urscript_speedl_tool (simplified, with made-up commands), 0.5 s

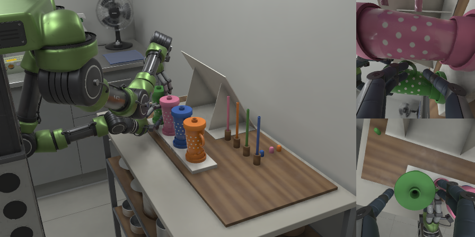R -106 618 1597, 12 99 11, 71 -1 -70, 90, tips 0 -54 145, 12 52 147, -12 53 147. L -100 701 1538, 72 -14 68, 10 99 9, 29, tips 0 24 146, 12 -23 147, -12 -23 147. Base. Camera 1698, -2 43 90, 100 4 0

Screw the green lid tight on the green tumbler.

right: speedl(in_tool([0.000, 0.001, 0.001, 0.21, 0.00, -1.22]), a=5)
right: rq_move(94)
right: set_thumb([0.000, 0.012, 0.000])
right: set_index([0.000, -0.011, 0.000])
right: set_middle([0.000, -0.012, 0.000])
left: speedl(in_tool([0.000, 0.000, 0.000, 0.00, 0.00, 0.00]), a=5)
left: rq_move(195)
left: set_thumb([0.000, 0.000, 0.000])
left: set_index([0.000, 0.000, 0.000])
left: set_middle([0.000, 0.000, 0.000])
set_base([0.000, 0.000, 0.000])
